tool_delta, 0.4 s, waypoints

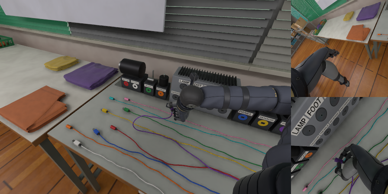R 119 437 462, -58 59 57, 74 67 6, 3, tips 18 34 106, 18 58 108, 6 45 63, -10 44 55, -22 42 51. L -581 86 -11, 0 100 0, 47 0 -88, 96, tips 15 12 123, 21 -106 124, 4 -106 125, -13 -107 122, -28 -104 102. Base. Head -28 38. Camera 1309, 0 62 79, 100 0 0

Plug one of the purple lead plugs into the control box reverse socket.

R540587461499515537497t500508496i502490494m500500500r500499501l500500500 L500500500 B500500500 E501500
